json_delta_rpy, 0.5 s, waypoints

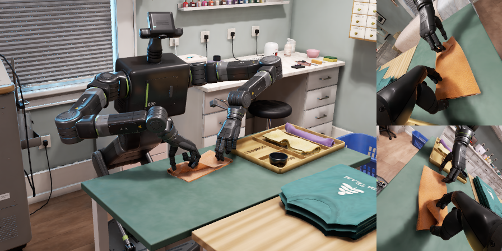R 482 -115 35, 0 0 -100, 15 99 0, 51, tips 15 13 124, 24 78 125, 6 81 125, -10 40 63, -22 40 57. L 468 78 31, 0 0 -100, -52 85 0, 53, tips 15 -13 124, 24 -80 125, 6 -81 125, -10 -40 65, -22 -39 58. Base. Camera 1764 -915 738, -79 51 -34, 54 84 1

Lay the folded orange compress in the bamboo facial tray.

{"right": {"position": {"x": 18.4, "y": -17.6, "z": 25.0}, "rotation": {"roll": 0.1, "pitch": 0.0, "yaw": -0.3}, "grip": 0.56, "thumb": {"thumb_x": 0.3, "thumb_y": -0.4, "thumb_z": -0.1}, "index": {"index_x": -1.0, "index_y": 2.6, "index_z": -0.1}, "middle": {"middle_x": 0.0, "middle_y": -1.0, "middle_z": 0.0}, "ring": {"ring_x": 0.0, "ring_y": 0.0, "ring_z": 3.2}, "little": {"little_x": 0.4, "little_y": -1.1, "little_z": 2.5}}, "left": {"position": {"x": -7.3, "y": 16.5, "z": 20.0}, "rotation": {"roll": -1.1, "pitch": -0.4, "yaw": -4.1}, "thumb": {"thumb_x": -0.2, "thumb_y": -0.1, "thumb_z": 0.1}, "index": {"index_x": 0.2, "index_y": -0.1, "index_z": 0.0}, "middle": {"middle_x": -0.1, "middle_y": 0.6, "middle_z": -0.1}, "ring": {"ring_x": 0.0, "ring_y": 0.5, "ring_z": 1.3}, "little": {"little_x": 0.9, "little_y": 0.0, "little_z": 1.3}}, "base": {"forward": 0.0, "left": 0.0, "turn_left": -0.1}}
